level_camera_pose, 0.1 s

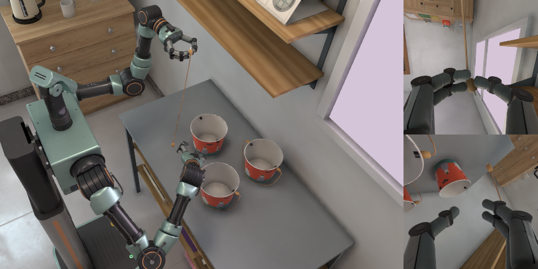R 9 1276 964, -1 49 87, -90 -38 20, 38, tips 0 -28 146, 12 27 146, -12 27 146. L -5 877 1080, 66 18 -73, 74 0 67, 6, tips 0 13 130, 12 -8 130, -12 -13 131. Base. Camera 1576, 3 77 63, 100 -4 0
R502819491499549587410462520038t500500500i500500500m500500500 L499719520566518427574500567006t500500500i500500500m500500500 B500500500

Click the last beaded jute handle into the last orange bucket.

R502819491499548587410462520038 L499719520566518427574500567003t500499499m500503498
